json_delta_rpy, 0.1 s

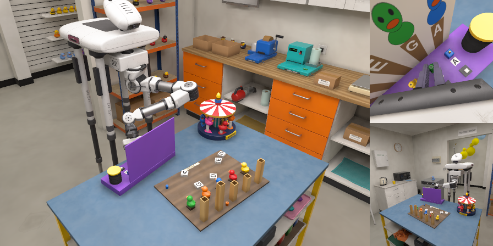R 606 -287 925, 59 -25 -76, -40 -92 0, 13. Base. Camera 1594 -923 1846, -61 60 -52, 70 71 0

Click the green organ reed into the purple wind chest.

{"arm": {"position": {"x": 0.0, "y": 0.0, "z": -0.6}, "grip": 0.00}}
